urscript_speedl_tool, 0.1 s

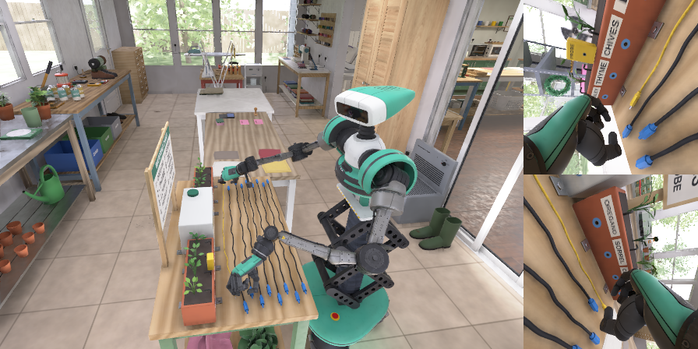R -162 817 1338, -15 80 58, -98 -4 -20, 11, tips 17 28 106, 18 65 107, 6 43 74, -11 40 66, -22 39 60. L -37 819 628, 9 80 -59, 98 5 21, 11, tips 18 -28 106, 18 -65 108, 6 -44 74, -10 -40 66, -21 -39 59. Base. Camera 864, 1 49 87, 100 -3 0

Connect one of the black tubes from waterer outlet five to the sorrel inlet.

speedl(in_tool([0.005, -0.001, 0.007, 0.00, 0.00, 0.00]), a=5) # right
rq_move(222) # right
set_thumb([0.000, 0.000, 0.000]) # right
set_index([0.000, 0.000, 0.000]) # right
set_middle([0.000, 0.000, 0.000]) # right
set_ring([0.000, 0.000, 0.000]) # right
set_little([0.009, 0.000, -0.002]) # right
speedl(in_tool([0.000, 0.000, 0.000, 0.00, 0.00, 0.00]), a=5) # left
rq_move(223) # left
set_thumb([0.000, 0.000, 0.000]) # left
set_index([0.000, 0.000, 0.000]) # left
set_middle([0.000, 0.000, 0.000]) # left
set_ring([0.000, 0.000, 0.000]) # left
set_little([0.000, 0.000, 0.000]) # left
set_base([0.000, 0.000, 0.00])
